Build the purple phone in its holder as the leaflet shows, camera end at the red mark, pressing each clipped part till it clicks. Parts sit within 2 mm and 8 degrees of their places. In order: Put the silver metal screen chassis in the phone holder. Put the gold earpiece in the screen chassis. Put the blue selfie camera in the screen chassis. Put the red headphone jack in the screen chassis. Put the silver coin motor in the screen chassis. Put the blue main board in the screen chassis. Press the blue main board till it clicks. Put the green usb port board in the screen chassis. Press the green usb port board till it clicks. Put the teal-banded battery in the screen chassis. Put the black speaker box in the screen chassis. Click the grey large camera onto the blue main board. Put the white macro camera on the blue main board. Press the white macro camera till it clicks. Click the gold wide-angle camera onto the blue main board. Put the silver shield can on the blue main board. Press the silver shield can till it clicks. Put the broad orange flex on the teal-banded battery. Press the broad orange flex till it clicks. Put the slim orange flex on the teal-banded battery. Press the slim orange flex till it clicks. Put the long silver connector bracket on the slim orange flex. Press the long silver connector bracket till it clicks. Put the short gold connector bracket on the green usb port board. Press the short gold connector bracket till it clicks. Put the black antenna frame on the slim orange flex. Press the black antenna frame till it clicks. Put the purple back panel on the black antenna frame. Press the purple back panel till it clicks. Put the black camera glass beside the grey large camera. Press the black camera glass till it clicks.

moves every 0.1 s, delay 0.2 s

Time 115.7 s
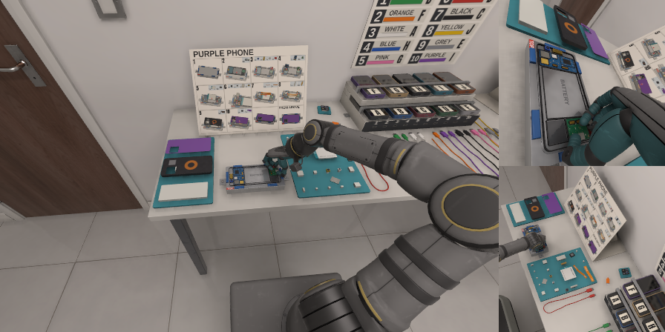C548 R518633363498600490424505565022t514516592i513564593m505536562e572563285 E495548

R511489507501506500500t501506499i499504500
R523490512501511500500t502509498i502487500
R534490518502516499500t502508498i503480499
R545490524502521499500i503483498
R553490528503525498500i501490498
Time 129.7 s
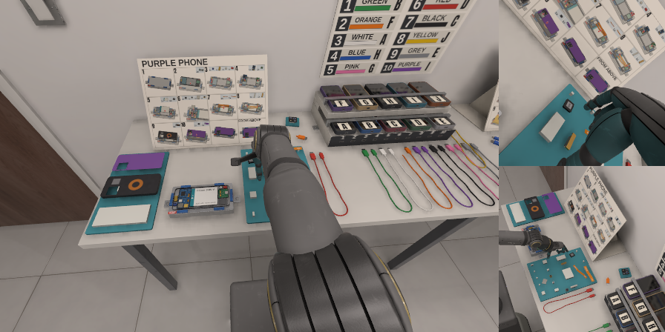C548 R509619359501600501490499599061t513490603i513589604m505536562e520548258 E495548

R499501506499488502500t500515492i500488494
R499502510499481503500t500513487i500489487
R499504513499475503500t500510489i500490490
R498505516498469504500t501511493i501490493
R498506517497466504500t500502500i500500499
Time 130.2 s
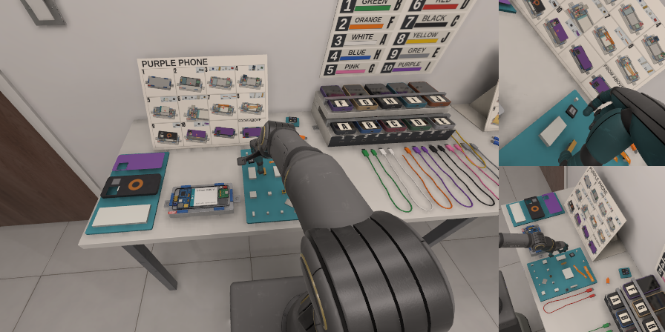C548 R508619362498600500469499595032t513508593i513569594m505536562e531545265 E495548

R497506518497465504500t500505499i500496499m500500499
R497507518497464504500t500504499i500496500m500500501e552521551
R497508518496464504500t500502498i501496499m500501500
R497509518496465503500i500498500m500500501
R497510518496465502500t500498500i500499500
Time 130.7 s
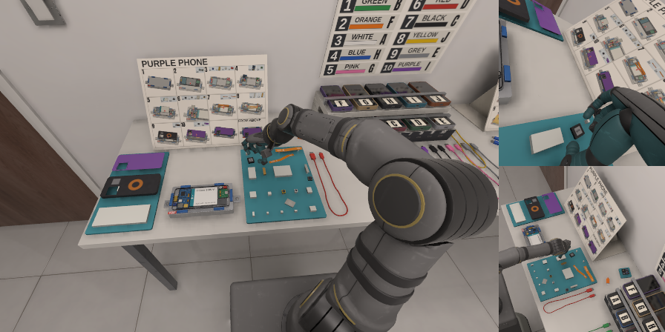C548 R506622370495599491420501560021t513516590i514563591m505537562e555551287 E495548

R496510517496465502500t500501500i500497499m500500499
R496511517495465501500i500499500m499500500
R495511517495465501500i500498500e493553551
R496511516496469500500t501501500i500501500m500500501e484552546
R497510514496473500500i500501500
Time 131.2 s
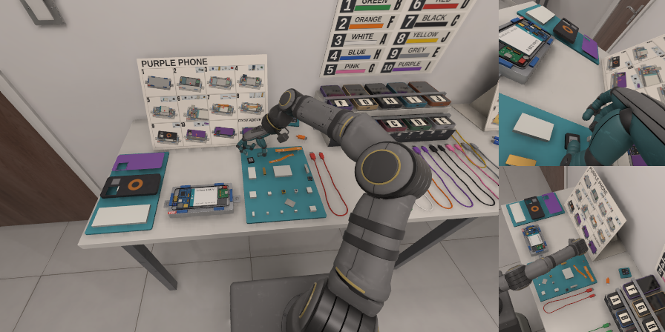C548 R504627377500598483400501509020t513516590i514560591m505536562e560571311 E495548

R498508510497480499500
R498506507498485499500
hold
R500501501500496500500
hold
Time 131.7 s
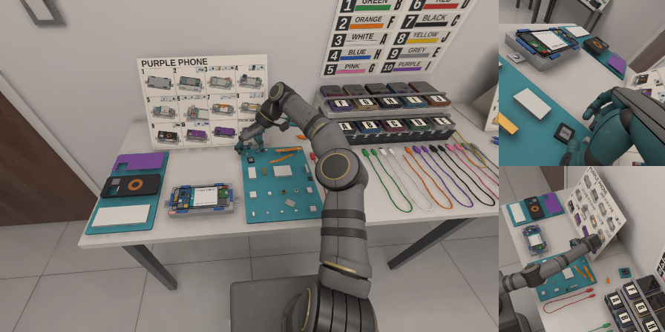C548 R503630380505598480402502483020t514517590i514562591m505536563e550587323 E495548

hold
hold
R501502498
R501505496500500499500
R501509494
R501511493
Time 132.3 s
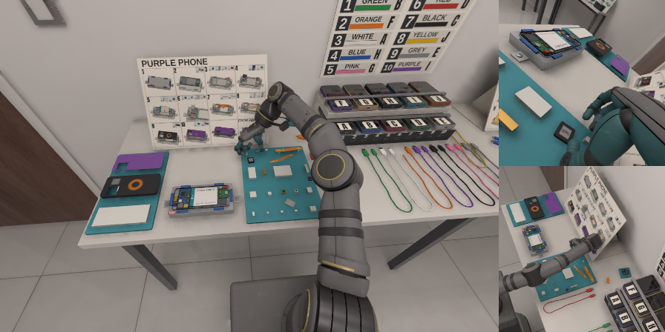C548 R503631380506598480402502482020t514517590i514562591m505536563e550586323 E495548

R501510495
R501508498
R500505500
hold
hold
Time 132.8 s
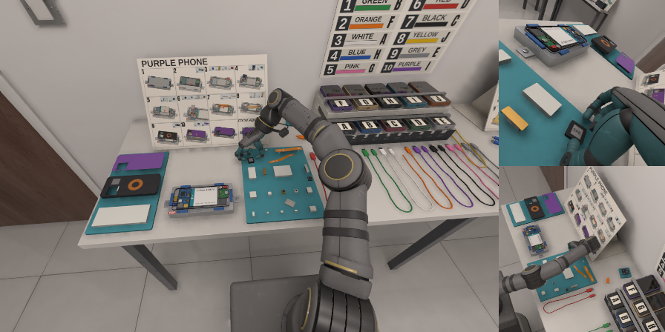C548 R503635378506598480402503482020t514517590i514562591m505536563e553586322 E495548

Rt500503500i500498500
Rt500505500i500495500
hold
Ri500495500
Rt500502500i500495500
Rt500502500
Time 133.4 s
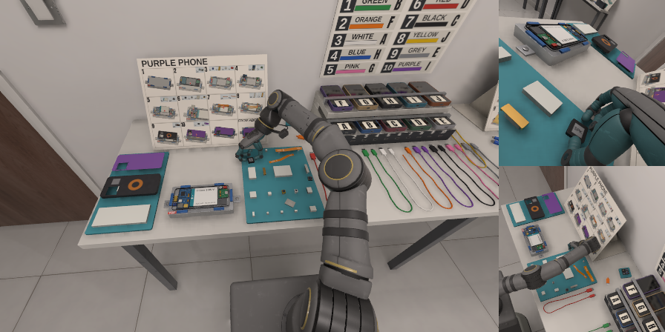C548 R503635378506598480402503482013t514521590i514557591m505536563e553586322 E495548

Rt500502500i500495500
Rt501503500i501495500
Rt500500499i500499500
Rt500501499i500499499m500500498
Rm500500497
Rt500503500i500497499
Rm500500497
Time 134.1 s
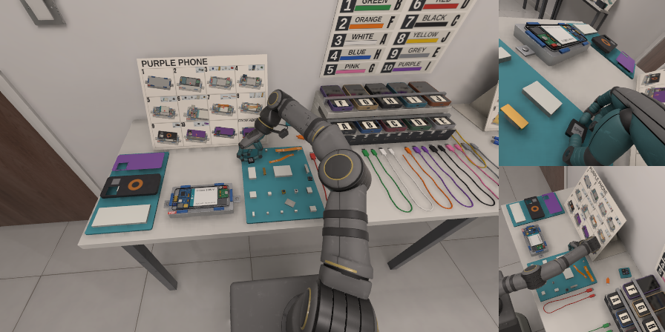C548 R503635378506598480402503482009t514523590i515553592m505537562e553586322 E495548

hold
Rt500502499m500500498
hold
hold
R500497499
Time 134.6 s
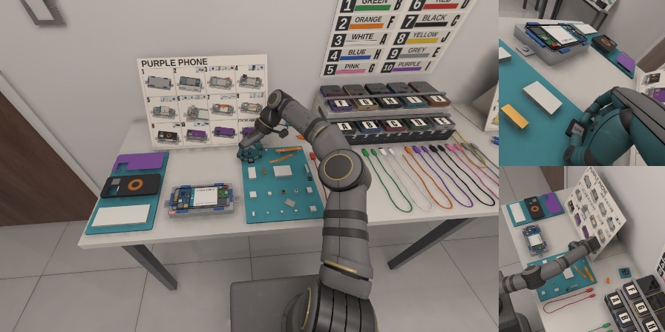C548 R503635378506598480402503482009t514523591i515553592m505537558e553586322 E495548

R500494499500501500500
R498492495500506500500
R496491490500512500500
R493491482500520500500
R491490476500526500500
R489490471500532500500e521453458
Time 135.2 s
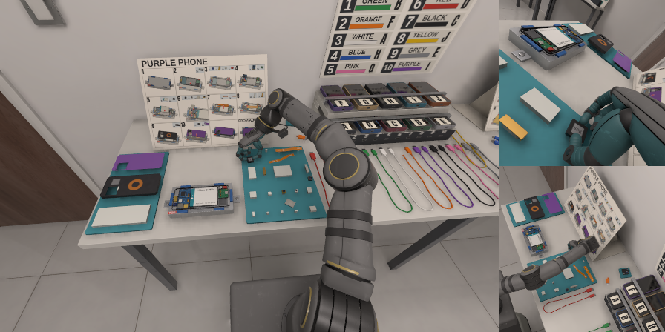C548 R502633376505598479400503491009t514523591i515553592m505537557e558580318 E495548

R487490468500535500500e512450452
R487492466500537500500e501450447
R487493465500537501500e490454444
R487495465500537501500
R487496467500536500500
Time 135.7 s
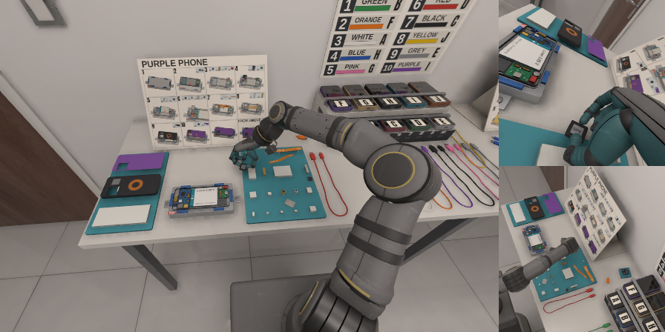C548 R496628361493598481412503547009t514524591i515553592m505537557e562558296 E495548

R489499472500531500500
R491500477499525500500
R493502481499521500500
R493502481499521500500
R492502479499523500500
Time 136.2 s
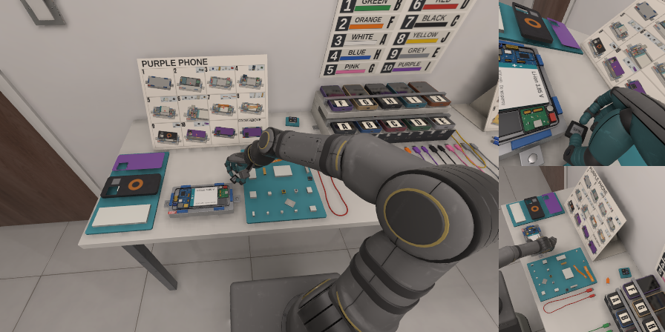C548 R491627349485598486442502582009t514524591i515553592m505537557e548546274 E495548

R491500476500525500500
R489500475500526500500
R489501475500527500500
R490501478501525500500
R492501483501520500500
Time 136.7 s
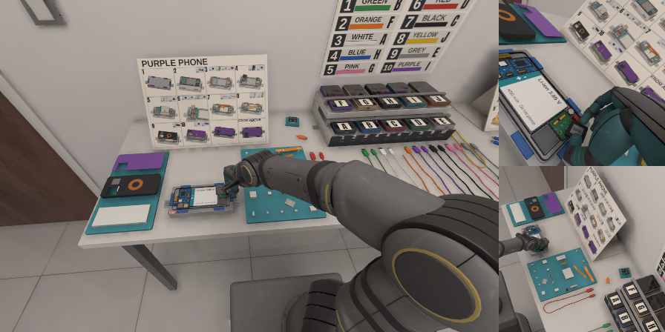C548 R486628338481598492478503597009t514524591i515553592m505537557e546545263 E495548

R495502489501514500500
R497504495
R499504498
R500503500i501496498
hold
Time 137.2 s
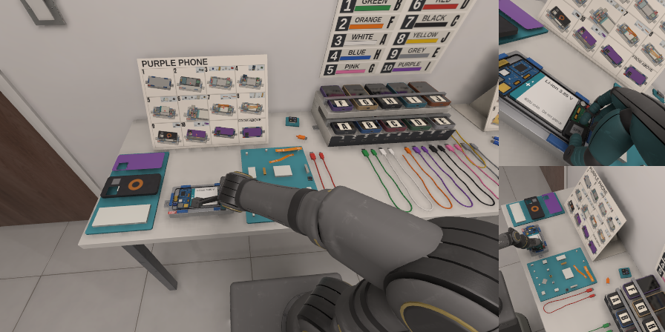C548 R484630334480598497498502600009t514524591i515553592m505537557e544545260 E495548

hold
hold
hold
R500500502501499503500
R500500503501497505500
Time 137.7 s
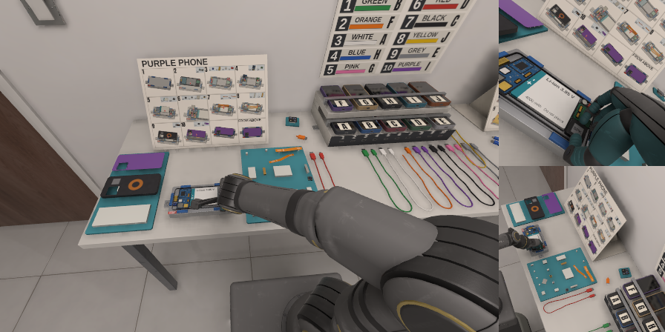C548 R484630334480598497497502600009t514524591i515553592m505537557e544545260 E495548

R501501503
R501501502501499502500
hold
hold
hold
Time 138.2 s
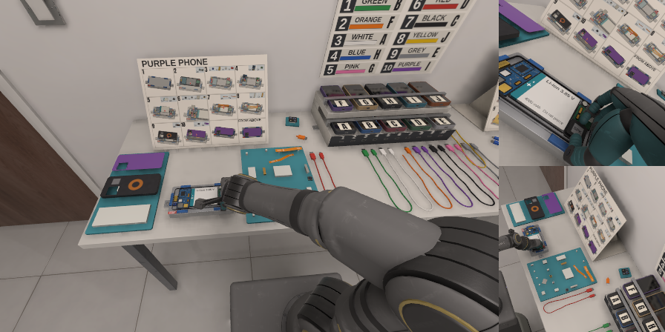C548 R484630334476597498495501600009t514523591i515553592m505537557e544545259 E495548

Rt500501499i500497498
Rt500501500i500499500
Rt500499500i500501500
Rt500498500i500502500
Rt500497500i500503500
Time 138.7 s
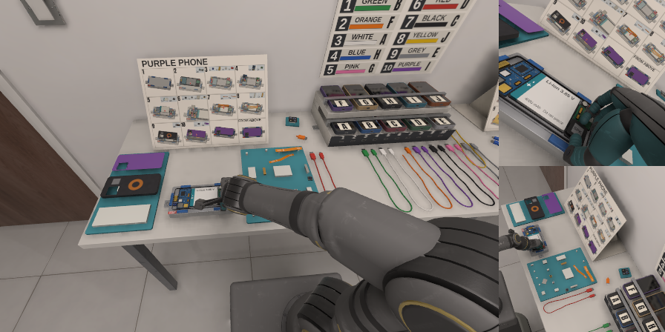C548 R484630334476597499495500600009t514523591i515553592m505537557e544545259 E495548

Rt499495500i499506500m500500502
Rt499497500m500500503
Rt500499500m500500504
hold
R501498500m500500502
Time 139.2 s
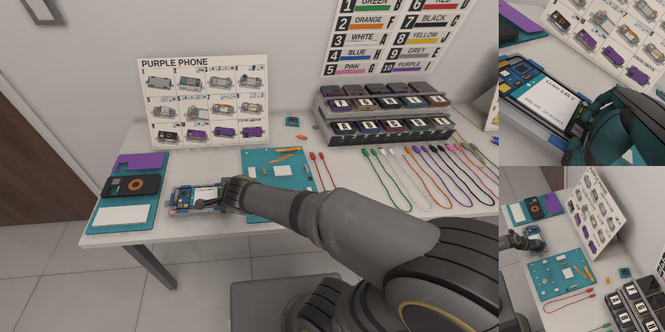C548 R484630334476597499495500600017t514519591i514559592m505536560e544545259 E495548

R501496500
R503493500
R504491501
R506490501
R506492501
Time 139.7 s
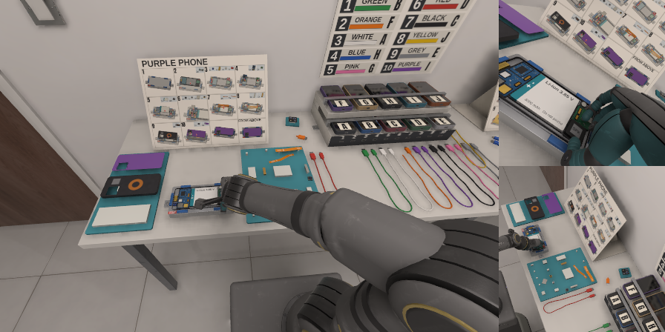C548 R485628334476597499495500600016t514519591i514560592m505536562e546545258 E495548

R505495501
hold
hold
hold
R508498503500506500500t500502499i500498499
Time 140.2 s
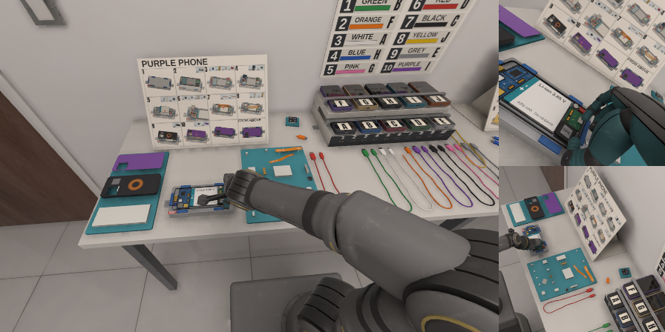C548 R486626334476597499495500600016t514519591i514560592m505536562e548545257 E495548

R516496505500512500500t500503499i500497499m500500498e504501497
R527495509500521500500t500501499i500499499m500501500
R535495511499528499500t500502500i500498500m500500499
R542496514499534499500t500500501i500500501m500500501
R546496515499537499500
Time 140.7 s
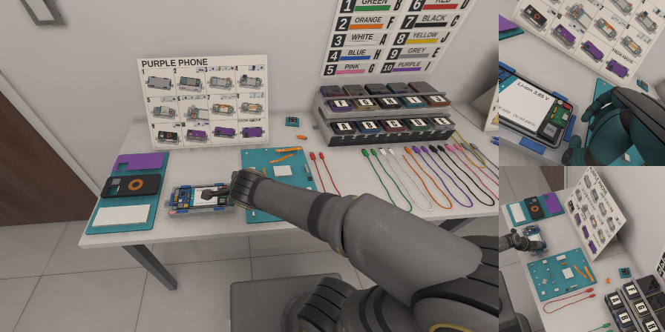C548 R496625338477597504523501597013t514521590i514557591m505537561e549546255 E495548

R548497516500539499500i500501500
R549499516499540499500
R549501516499540499500
R549503516499540499500
R549504517499540499500
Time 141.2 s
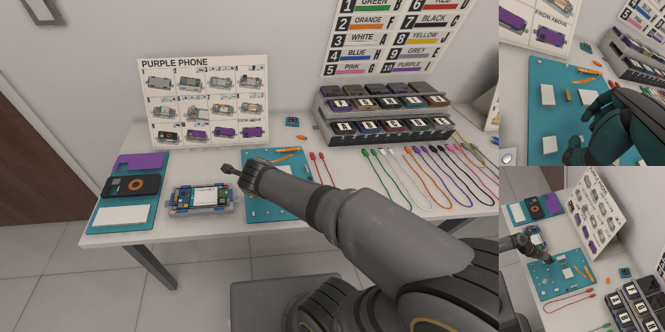C548 R516624344482597514570502572014t514521591i514558591m505537562e545545256 E495548

R549506517499540499500
R549507517499540499500
R548509516500539499500
R544509515500536500500
R538509513500531500500
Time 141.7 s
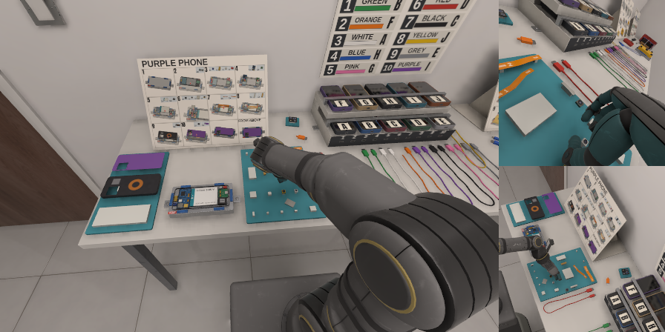C548 R540627353495598521599502512014t514521591i514558591m505537562e538545269 E495548

R530508510500524500500
R522507507500518500500
R513504504500510500500
hold
R501500501
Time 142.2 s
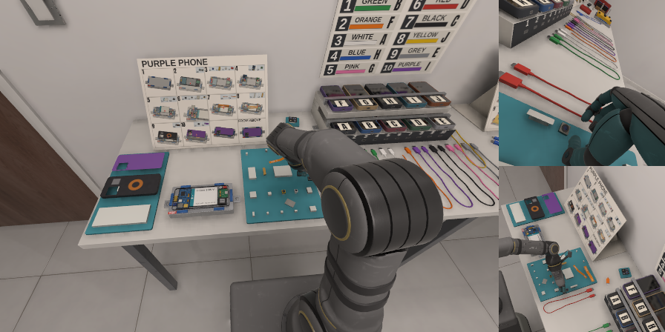C548 R551630356501598521598503481014t514521591i514558591m505537562e535547280 E495548

hold
hold
R501502502500498500500
R502504503500496501500
R503507505499494501500
R503509506499492502500
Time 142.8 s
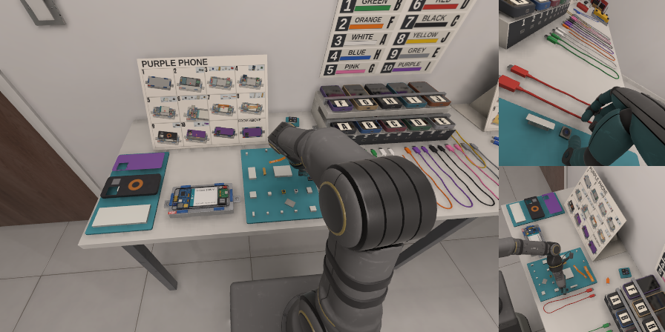C548 R551631357501598521599503483014t514521591i514558591m505537562e535547281 E495548

R502510506500493502500
R501510504500495501500
R501508502
R501506501
R501503500
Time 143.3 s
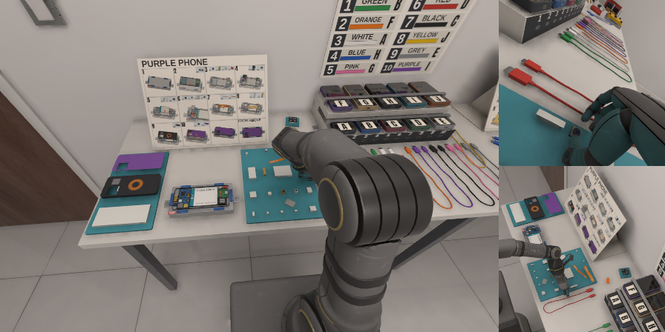C548 R552635359498598520600504491014t514521591i514558591m505537562e535548282 E495548

R500502500
hold
hold
hold
Rt501505499i501495500
hold
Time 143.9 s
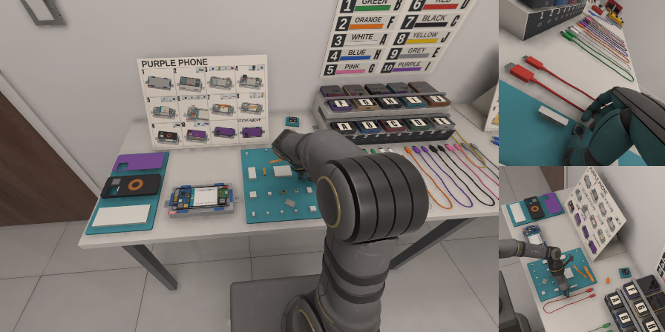C548 R552636359497598520600504491014t514521591i514558591m505537562e535548283 E495548

Ri500495500
Rt500502500i500495500
Ri500495500
R501500500t500501500i501495500
Rt500502500i501495500
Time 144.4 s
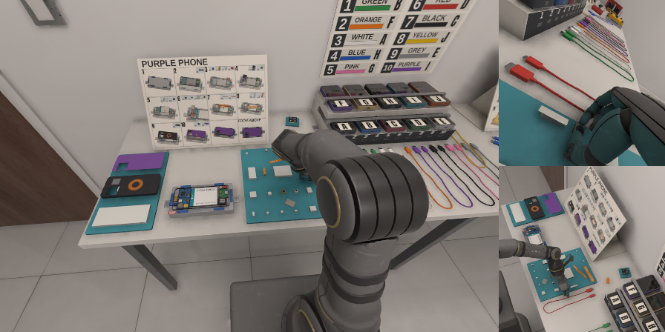C548 R552636359497598520600504491005t515526590i515550592m505537562e535548283 E495548

Rt500500499i500499499
Rt500501499i500499498m500500498
Rt500502499i500497498m500500497
Rt500503499
Rm500500497
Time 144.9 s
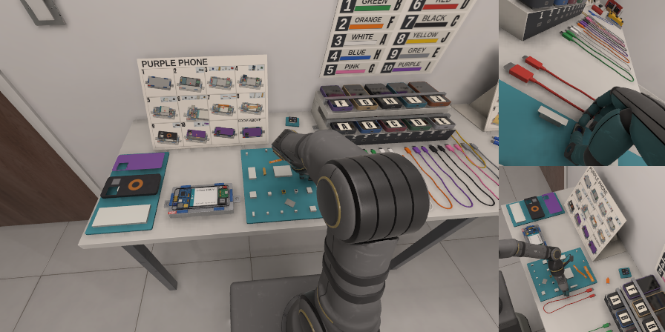C548 R552636359497598520600504491004t515526590i515549591m505537560e535548283 E495548

hold
hold
R500497501
R499493500500499500500
R491491498500495500500
R481492495500490500500
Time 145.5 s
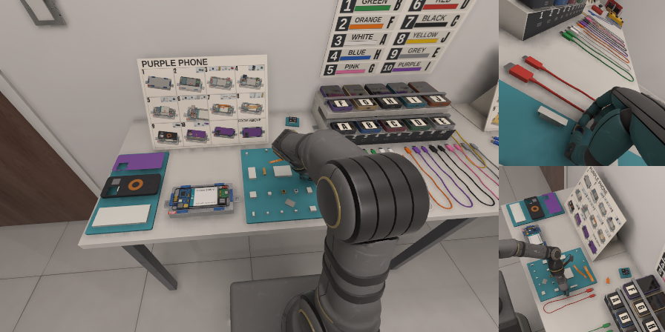C548 R552635359497598520600504491004t515526590i515549592m505537558e535548282 E495548

R467492491500483500500
R456491488501477501500
R446490485501472501500
R441490483501470501500
R438491483500468500500
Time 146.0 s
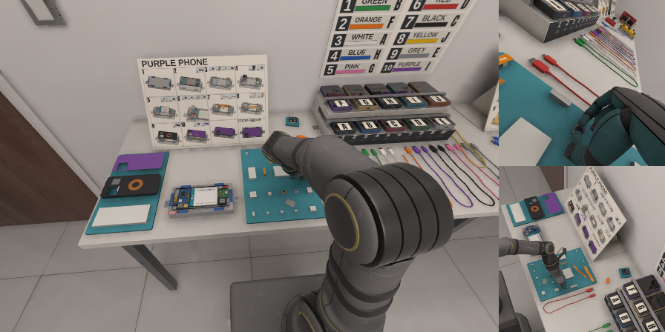C548 R539632355493598520599505514004t515526590i515549592m505537558e536545273 E495548

R437492483500468500500
R437494483500468501500
R437495483501468501500
R437496483501468501500
R437497483500468501500
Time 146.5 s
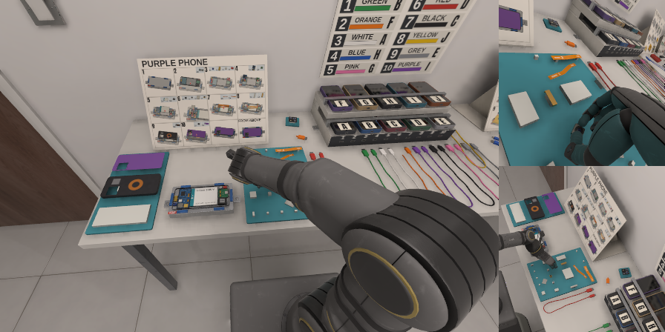C548 R507628346483597514577504564004t515526590i515549592m505537558e538545265 E495548

R437498483500468501500
R437499484500468501500
R437500484500468501500
R438501484500468501500
R443502485500471501500
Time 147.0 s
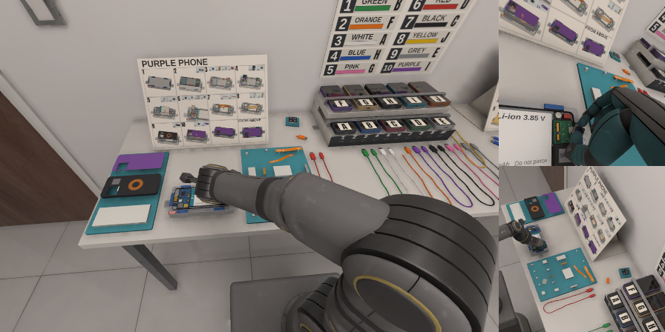C548 R478627338478597505537504593004t515526590i515549592m505537558e535545266 E495548

R450503488501474501500
R461503491501480501500
R472503494500485501500
R484504497
R493504499
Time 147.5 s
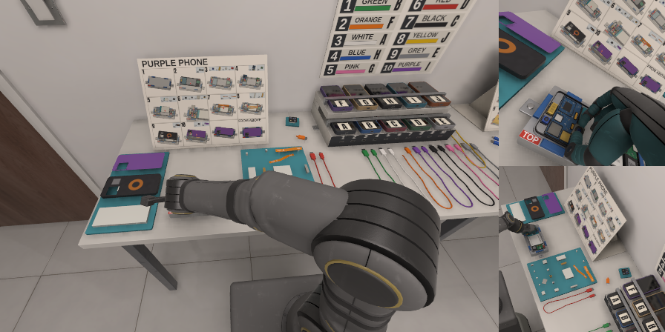C548 R458628332477597498502503600004t515526590i515549592m505537558e530546271 E495548

R499503500500499501500
hold
hold
hold
hold
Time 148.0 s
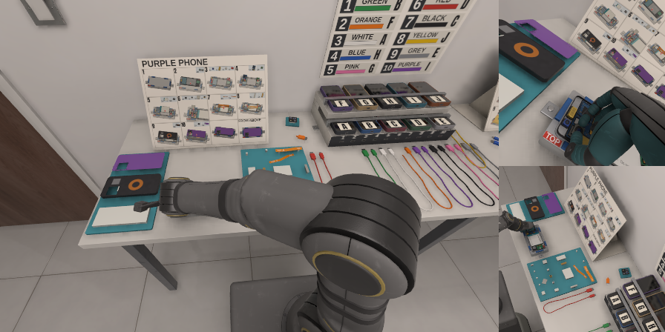C548 R455630331477597496496503600004t515526590i515549592m505537558e529546272 E495548

hold
R502499501
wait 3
R499500501500499500500t501504499i501497499
R499501500t501506498i501494498m500500499
R499502500500499501500t501508497i501492496m500500498
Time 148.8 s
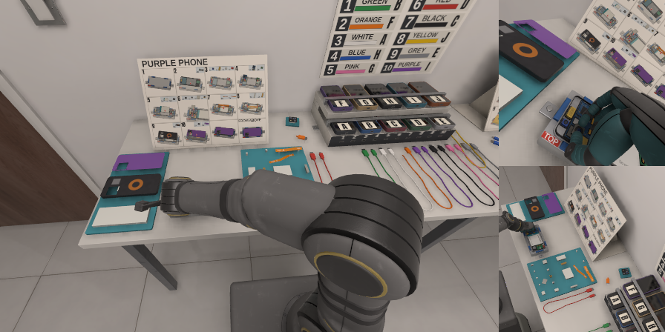C548 R455629331476597496496503600004t515526590i515549592m505537558e529546271 E495548

R500502500500499501500m500500497
Rt501509496i502491495
R501501501m500500498
R501503500m500501498
R501505500
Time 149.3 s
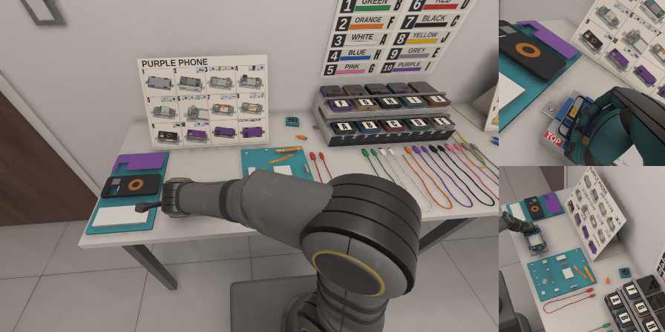C548 R455630331476597496495503600004t515526591i516548592m506537554e529546272 E495548

R500507500
R500508500
R500508500
R500509500
hold
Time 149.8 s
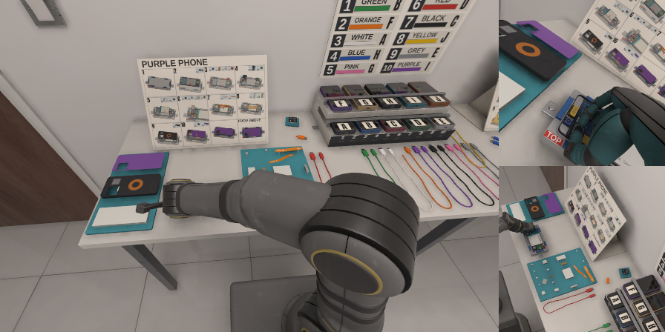C548 R454631331475597496495503600005t516526590i516548592m505538553e528546272 E495548

hold
hold
R500503500t500505499i500495499
R500499500t500500501i500499500
R500494500t500499500i500501500
R502491501t500498500i500502500
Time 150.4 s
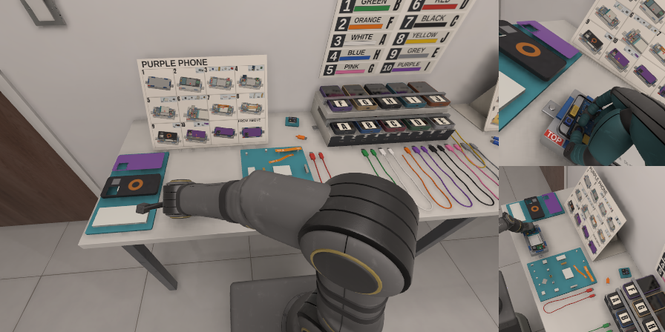C548 R454631331476597496495503600005t515526590i516548592m505538553e528546272 E495548

R510490504t500497500i500503500
R521491507500500499500i499506500m500499503
R535493511t499499500m500499506
R546493515m500498506
R556493518500501499500m500500505
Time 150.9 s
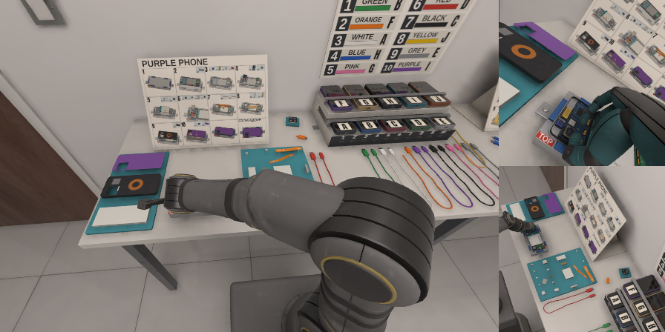C548 R461627333476597496495503600010t515523590i515554591m505537556e533545268 E495548

R560493519499501498500m500500504
R563494520
R564496520499500498500e522501487
R565498519500500498500
R564500518500500498500
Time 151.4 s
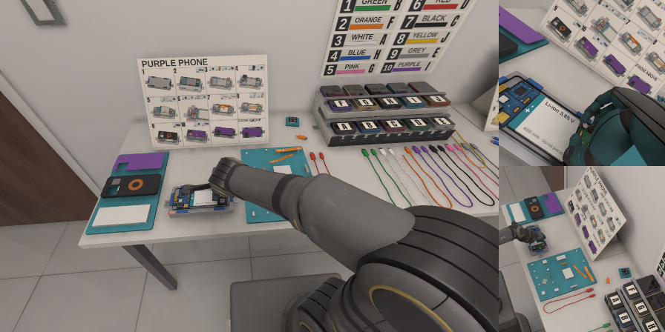C548 R484625341478597496496504600010t514523590i515555591m505536562e543545260 E495548

R565501516500500497500
R565502514
R566504509499500497500
R565506505
R560507498500501498500
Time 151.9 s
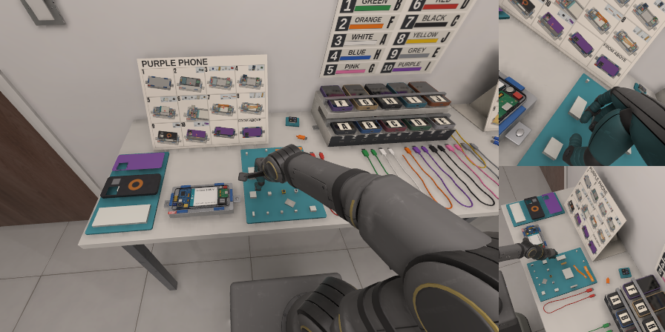C548 R517625348481598495496504600010t514523590i515555591m505536562e551546257 E495548

R552507494500501498500
R540506492
R529505494e513505492
R517503497
hold
